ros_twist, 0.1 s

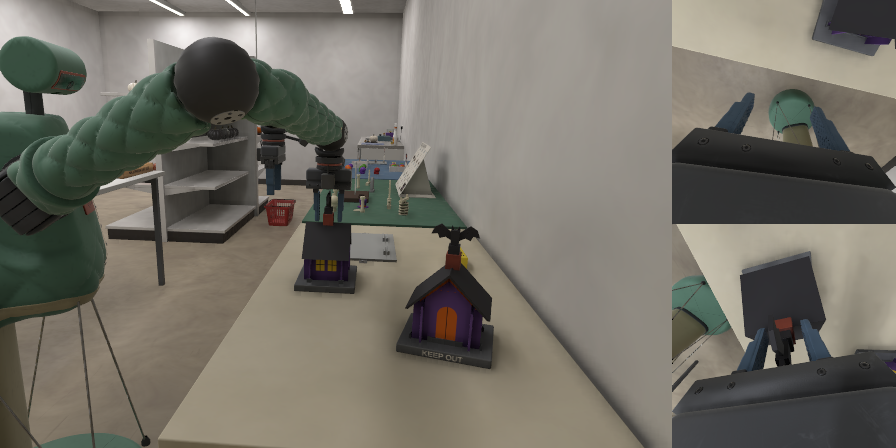R 721 -247 174, 0 0 -100, 90 -44 0, 46. L 630 -50 219, 0 -1 -100, -45 -89 1, 79. Camera 306 -1328 435, 36 90 -24, 93 -37 2

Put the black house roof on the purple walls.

right_twist: {linear: {x: 0.002, y: -0.007, z: 0.113}, angular: {x: 0.00, y: 0.00, z: 0.00}}
right_gripper: {position: 0.046}
left_twist: {linear: {x: 0.000, y: 0.000, z: 0.000}, angular: {x: 0.00, y: 0.00, z: 0.00}}
left_gripper: {position: 0.079}
